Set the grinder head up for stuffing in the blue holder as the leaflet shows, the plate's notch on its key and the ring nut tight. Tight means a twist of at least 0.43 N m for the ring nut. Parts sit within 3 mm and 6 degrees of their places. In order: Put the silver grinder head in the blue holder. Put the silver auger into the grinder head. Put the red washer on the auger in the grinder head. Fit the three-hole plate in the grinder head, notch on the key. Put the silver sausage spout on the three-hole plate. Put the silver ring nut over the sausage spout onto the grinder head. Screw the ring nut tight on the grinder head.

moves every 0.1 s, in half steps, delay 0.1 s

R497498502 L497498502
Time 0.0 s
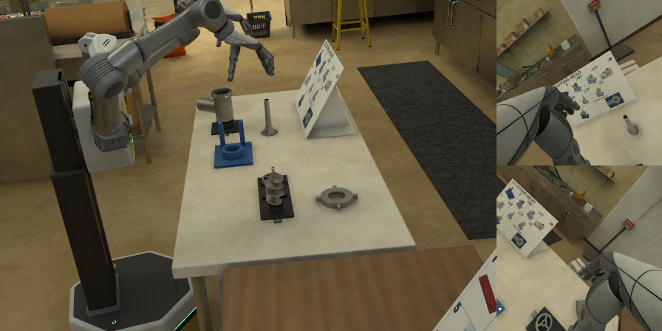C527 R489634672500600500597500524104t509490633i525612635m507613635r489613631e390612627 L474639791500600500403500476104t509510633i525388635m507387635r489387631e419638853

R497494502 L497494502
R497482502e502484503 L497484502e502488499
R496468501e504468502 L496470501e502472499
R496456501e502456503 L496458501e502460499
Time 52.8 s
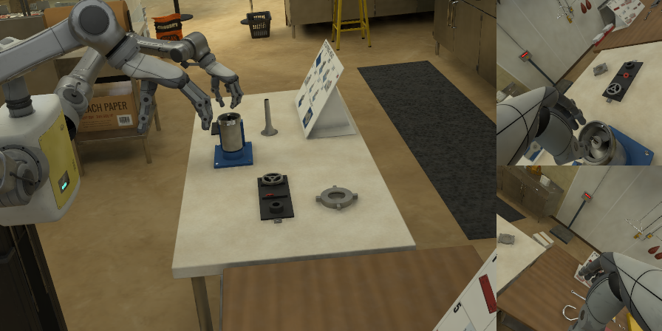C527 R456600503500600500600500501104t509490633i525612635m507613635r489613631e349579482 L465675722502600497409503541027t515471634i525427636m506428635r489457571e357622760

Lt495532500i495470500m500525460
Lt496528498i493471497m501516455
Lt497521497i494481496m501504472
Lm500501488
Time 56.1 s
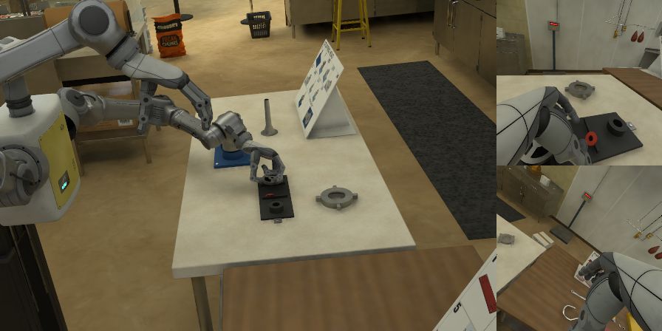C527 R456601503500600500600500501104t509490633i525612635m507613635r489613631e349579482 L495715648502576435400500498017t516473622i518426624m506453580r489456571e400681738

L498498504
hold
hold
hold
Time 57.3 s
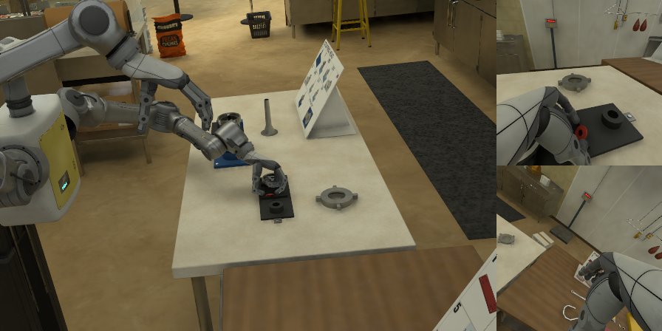C527 R456600503500600500600500501104t509490633i525612635m507613635r489613631e349579482 L496723641501582442400500498017t516473622i518426623m506453580r489456572e405685731

hold
L497500500
Lt500499500i499501501
Lt501496500i500504501
hold
Lt501496500i501505500
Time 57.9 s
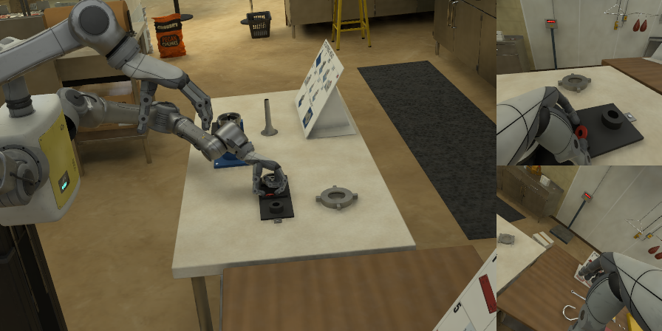C527 R456600503500600500600500501104t509490633i525612635m507613635r489613631e349579482 L496723641502582442400500498014t516471622i518428624m506453580r489456572e405685731

Lt501496500i501505500
Lt501496500i501505500
Lt501496500i500504500
Lt500498499i500501499r500500499
Li500502499m500500497r500500497
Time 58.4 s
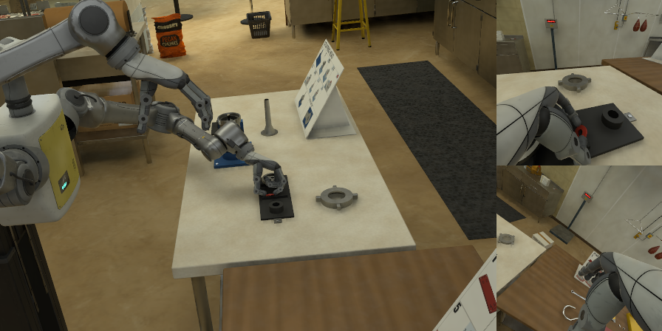C527 R456600503500600500600500501104t509490633i525612635m507613635r489613631e349579482 L496723641501582442400500498008t517467622i518432624m506453580r489456571e405685731

hold
Lm500500496r500500497
Lt500498500m500500497r500500497
hold
hold
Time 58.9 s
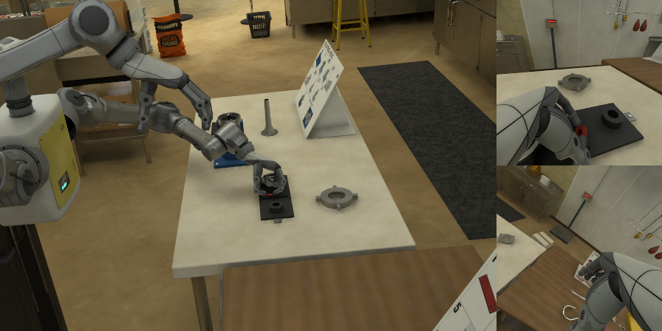C527 R456600503500600500600500501104t509490633i525612635m507613635r489613631e349579482 L496723641501582442400500498008t517467622i518432623m507453575r489456567e405685731

L498496501507504500500
L498492501513508498500
L499490498519510496500
L499490496524512495500
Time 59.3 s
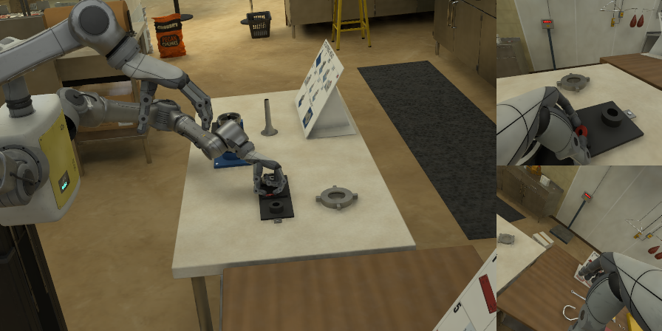C527 R456601503500600500600500501104t509490633i525612635m507613635r489613631e349579482 L496723641500585448400501501008t517467622i518432623m507453575r489456566e406683731

L498492494525514497500t500498499i500503499m500500499r500499499
L498492494525514497500
L498494494526514496500
L497494492526514496500t500497500
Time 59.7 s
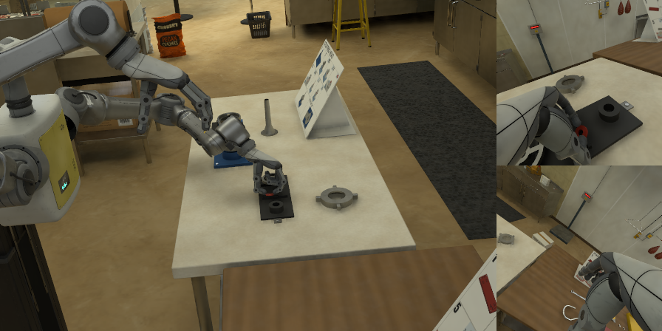C527 R456601503500600500600500501104t509490633i525612635m507613635r489613631e349579482 L496722640498593464401502511008t517467622i518432623m507453574r489455565e411678729

L497494492525514497500t500497500
L498496494525514497500
L498496494526514496500
L497496492526514496500e526472478
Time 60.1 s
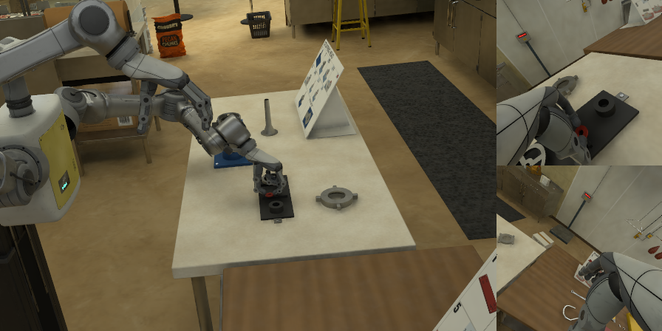C527 R456601503500600500600500501104t509490633i525612635m507613635r489613631e349579482 L496722639498599483402502522008t517467622i518432623m507453574r489455565e416673726

L497496492524514495500
L498494494519512496500
L497496500513508498500
hold
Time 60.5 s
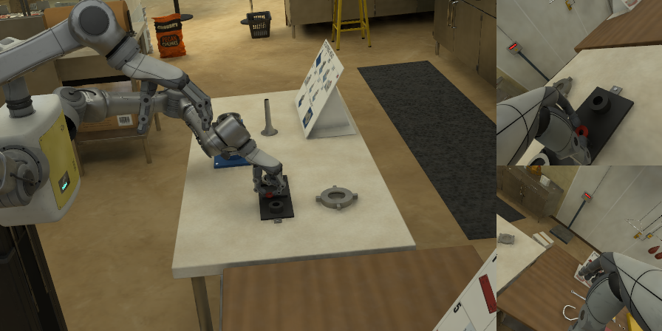C527 R456601503500600500600500501104t509490633i525612635m507613635r489613631e349580482 L496721638500600499405500531008t517467622i518432623m507453574r489455565e421668722

L498498501
hold
hold
L498502501
L498506501498500501500
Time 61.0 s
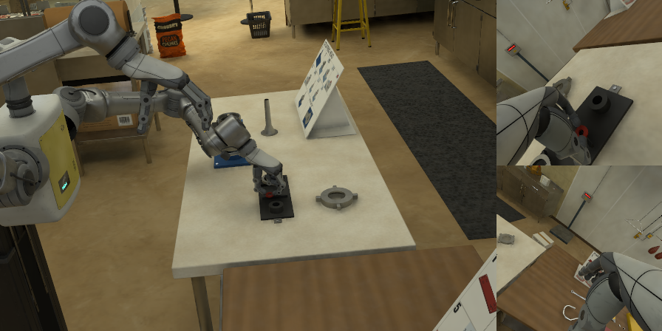C527 R456601503500600500600500501104t509490633i525612635m507613635r489613631e349580482 L496721639500600500405500532008t517467622i518432623m507453574r489455565e422667721

hold
L497500500
L497498500
hold
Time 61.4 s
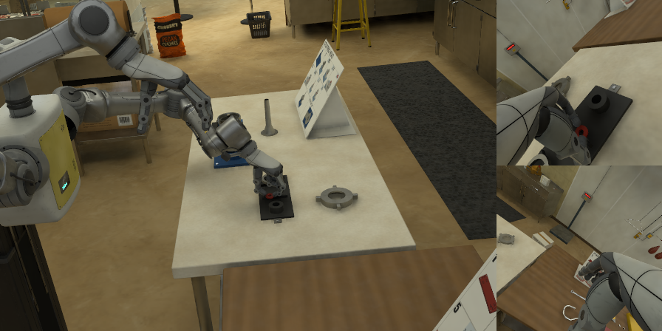C527 R456601503500600500600500501104t509490633i525612635m507613635r489613631e349580482 L496722638499600500405500532008t517467622i518432623m507453574r489455565e422668721

Lt500498499
Lt500499500i500501500
Lt500501500i500499500
hold
Lt500502500i500498500
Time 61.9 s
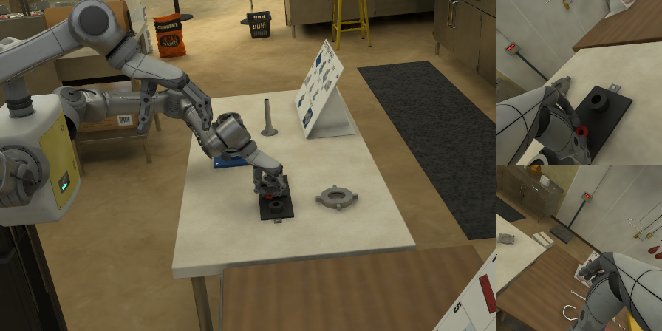C527 R456601503500600500600500501104t509490633i525612635m507613635r489613631e349580482 L496722638499600500405500532008t517467622i518432623m507453574r489455565e422668721

Lt499504500i499496500m500500502r500501502
Lt499507500i499493500m500500504r500501504
Lt499508500i499492500m500500505r500501505
Lm500500504
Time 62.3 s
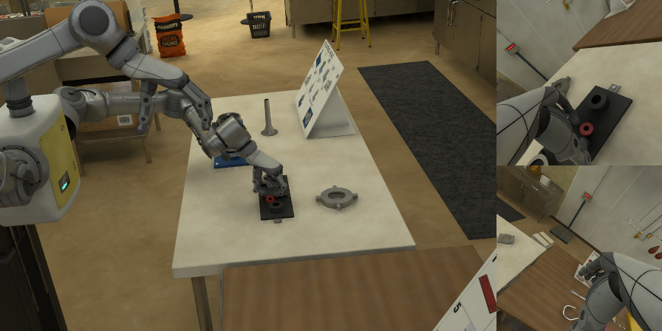C527 R456601503500600500600500501104t509490633i525612635m507613635r489613631e349580482 L496722638499600500405500532016t516472622i517426623m507453577r489456568e422668721

Lr500500502
Li500499500
Lm500500501r500500501
L498496501
L497484502499506498500
L497472502500514497500
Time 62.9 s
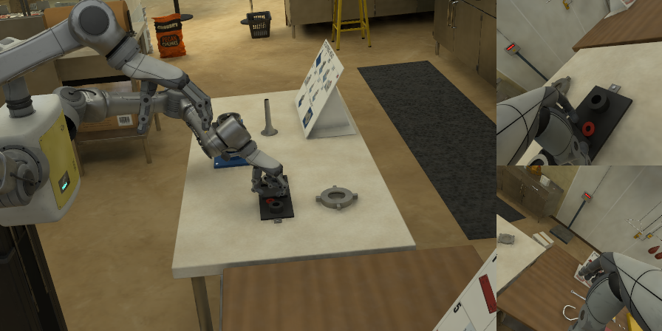C527 R456601503500600500600500501104t509490633i525612635m507613635r489613631e349580482 L496722638499600500405500532022t515476622i517422624m507453580r489456571e422668721

L498472504502524499500
L500478503500532500500
L498482501500536500500
L498482501500536500500
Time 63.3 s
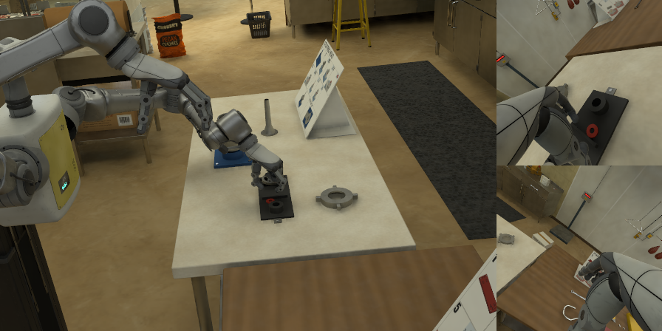C527 R456600503500600500600500501104t509490633i525612635m507613635r489613631e349580482 L496717638500600500412500547022t515476622i517422624m507453580r489456571e421663723

L500484503498534501500
L498482501498534501500
L497484502500536500500e506468498
L498484501500536500500e508468494
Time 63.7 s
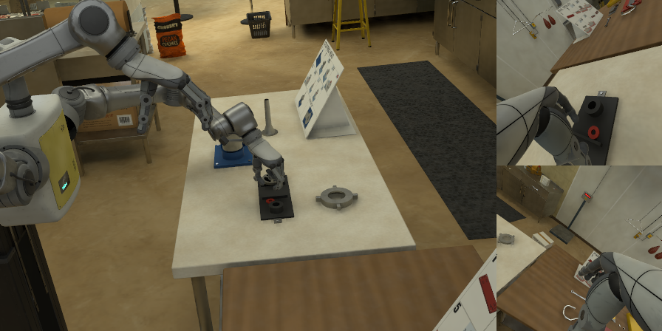C527 R456601503500600500600500501104t509490633i525612635m507613635r489613631e349580482 L496714638500600500427500568022t515476622i517422624m507453580r489456571e421657724

L498484501498532501500
L498486501498528501500
L498490501500516500500
L497494500500506500500
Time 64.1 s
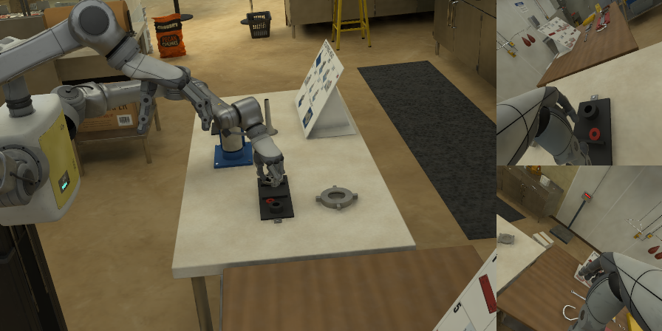C527 R456601503500600500600500501104t509490633i525612635m507613635r489613631e349579482 L496711639500600500446500584022t515476622i517422624m507453580r489456571e423652724

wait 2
Lt500498500i500502500
Lt500499500i500501500
Lt500497499i500503499m500500498r500500498
Lt500499500i500501500m500499500r501500500
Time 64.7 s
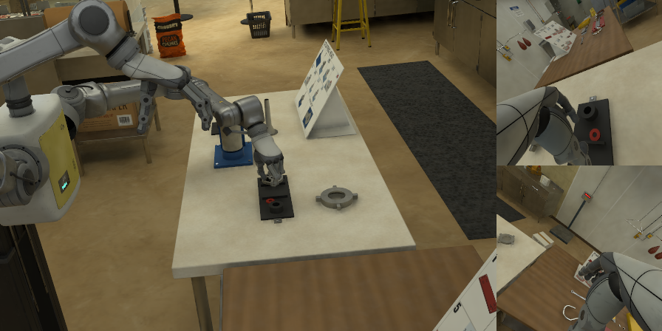C527 R456601503500600500600500501104t509490633i525612635m507613635r489613631e349579482 L496711638500600500448500585020t516475622i517424623m507453579r489456570e423651723

Lt500499500i500501500r501500500
Lt500497500i500502500m500500499r500500499
Lt500499500i500501500m500500501r499500500
Lt500497499i500503499m500500499r499500499
Lt500500501i500500501m500500501r500500501
Lt500500501
Lt500501500
L498498501500498500500
L498490501500486500500i500501499
L498482501500474500500
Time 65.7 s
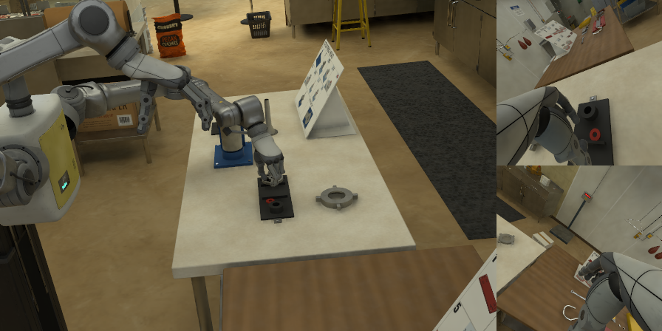C527 R456601503500600500600500501104t509490633i525612635m507613635r489613631e349579482 L496711638500600500446500584017t516473622i517425624m507453580r489456571e423651723

L498476501499468498500
L496478498499466498500
L497484492500466500500
L498492487500466500500
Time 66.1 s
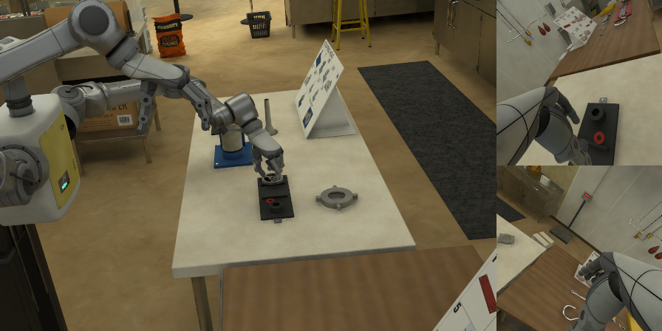C527 R456600503500600500600500501104t509490633i525612635m507613635r489613631e349579482 L496706638500600499428501569017t516473622i517426623m507453580r489456571e422651725

L497502485502466499500
L495510489502464499500e511516482
L496516495500464500500
L497520500500466500500
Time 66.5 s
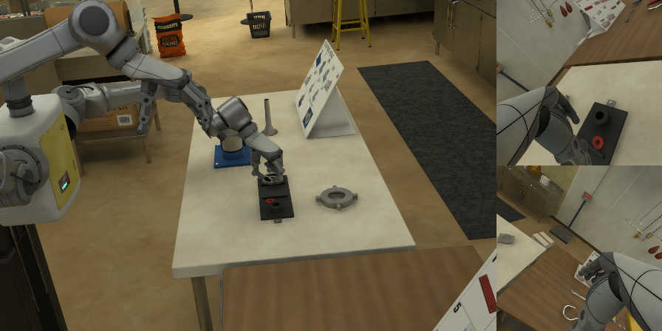C527 R456601503500600500600500501104t509490633i525612635m507613635r489613631e349579482 L496707635500600500412500548017t516473622i517426623m507453580r489456571e423653722

L498522501500466500500
L497522502502466499500
L498520501502468499500
L498518501500474500500
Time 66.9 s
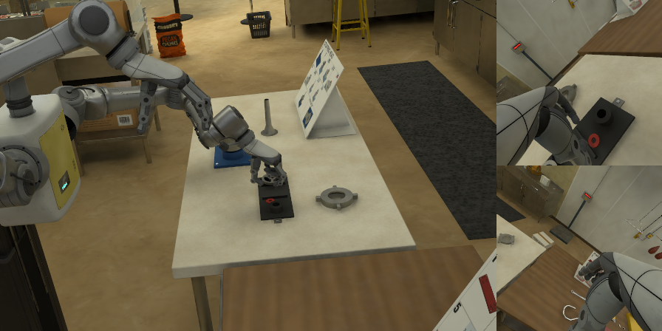C527 R456601503500600500600500501104t509490633i525612635m507613635r489613631e349579482 L496712635500600500403500524017t516473622i517426623m507453580r489456571e425659719

L498510501500484500500
hold
hold
L496512501500490500500
